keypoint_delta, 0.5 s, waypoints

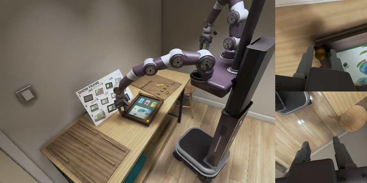R 545 552 1286, -1 100 0, -48 -1 87, 50. L -190 807 829, -1 100 0, 85 1 52, 34. Base. Camera 870, -6 60 80, 100 9 0

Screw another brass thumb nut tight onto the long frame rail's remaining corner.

R500500500501500500501500500 L499500500449500525555501474 B500500500
